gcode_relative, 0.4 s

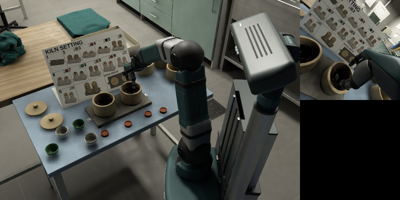R 350 -429 128, 0 0 -100, 53 -85 0, 35, tips 15 12 124, 15 81 125, 7 44 74. Base. Camera 156 680 1006, 7 -75 -66, -100 -9 0

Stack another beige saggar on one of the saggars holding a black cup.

G91 G1 X0.0 Y0.0 Z0.0 A0.0 B0.0 C0.0 S75.8
M100 (thumb) -1.9 -29.3 -3.9
M100 (index) 3.1 33.2 -8.9
M100 (middle) -2.2 25.9 35.2
